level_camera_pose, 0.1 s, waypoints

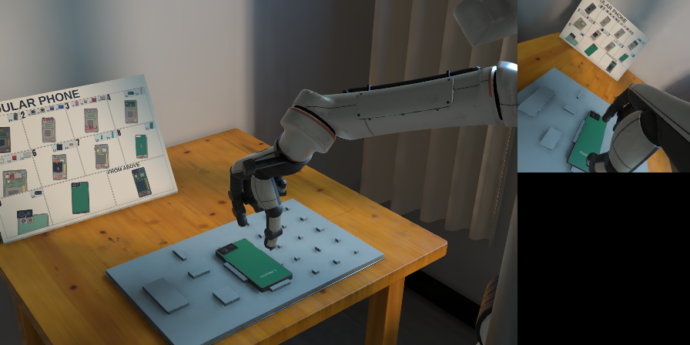R -6 636 1025, 0 100 0, -56 0 83, 47, tips 21 20 176, 21 113 178, 9 62 105, -14 57 94, -31 56 84. Camera 1511, 0 45 89, 100 0 0
R499659506500600500444500583047t500500500i500500500m500500500r500500500l500500500

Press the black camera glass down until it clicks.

done
